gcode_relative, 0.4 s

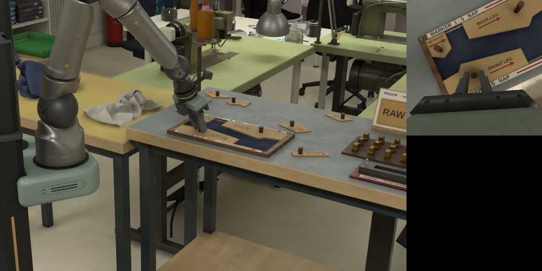R 461 -85 30, 39 8 -92, 20 -98 0, 24. Base. Camera -418 -1799 768, 43 82 -37, 89 -45 2

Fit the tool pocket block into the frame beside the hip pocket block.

G91 G1 X0.5 Y0.1 Z4.5
